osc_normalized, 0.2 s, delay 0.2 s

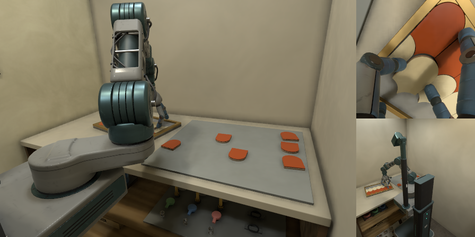R 554 69 41, 4 0 -100, 21 98 1, 51, tips 0 -34 157, 99 0 155, 0 36 158, -98 0 156. Base. Camera -218 -453 379, 84 43 -33, 43 -90 -5

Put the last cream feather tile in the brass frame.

[-0.005, -0.003, -0.001, 0.000, 0.000, 0.000, 0.37, 0.000, -0.060, 0.023, 0.000, 0.000, 0.000, 0.000, 0.096, 0.030, 0.000, 0.000, 0.000, 0.000, 0.000, 0.000]
